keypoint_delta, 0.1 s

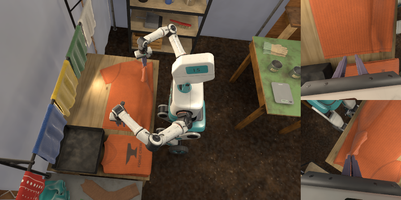R 27 1348 1018, 9 100 -1, -93 8 -36, 4. L -137 1414 510, 0 100 0, 100 0 -8, 33. Base. Camera 2304, 5 89 45, 100 -6 0

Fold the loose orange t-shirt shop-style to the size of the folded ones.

R490512502508499502500501499 L500500500 B500500500
